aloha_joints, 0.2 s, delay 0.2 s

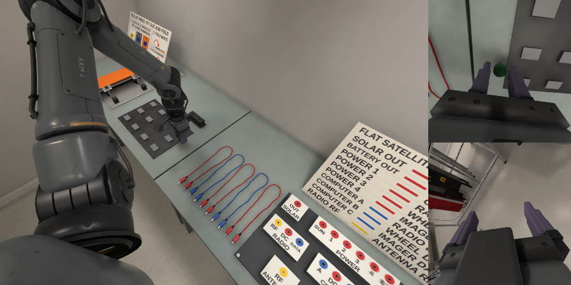R joints -55 56 -92 135 -72 -93 13, -416 -257 949, -78 -20 -59, 15 86 -49, 94. L joints 1 124 -56 113 -30 14 123, 216 617 830, -1 0 -100, -34 94 0, 36. Torso joints 334. Base. Head 72 52. Camera 184 71 1461, 20 59 -78, 95 -32 0
[0.020, 2.158, -0.969, 1.972, -0.532, 0.253, 2.139, 0.39, -0.957, 0.978, -1.607, 2.364, -1.258, -1.630, 0.220, 1.00, 0.334, 0.000, 0.000, 0.000, 1.248, 0.902]

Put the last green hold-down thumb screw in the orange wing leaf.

[0.018, 2.150, -0.969, 1.970, -0.531, 0.246, 2.138, 0.14, -0.957, 0.978, -1.606, 2.364, -1.258, -1.630, 0.219, 1.00, 0.334, 0.000, 0.000, 0.000, 1.247, 0.902]
